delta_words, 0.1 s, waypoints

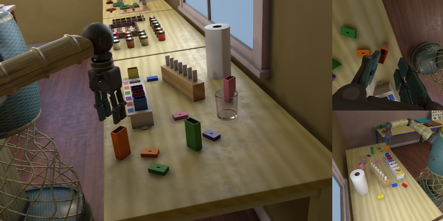R -213 457 921, -1 100 0, -87 -1 50, 43. Camera 604, -5 45 89, 99 11 0

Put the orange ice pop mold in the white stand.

R left 2 down 14 near 10 cw 3
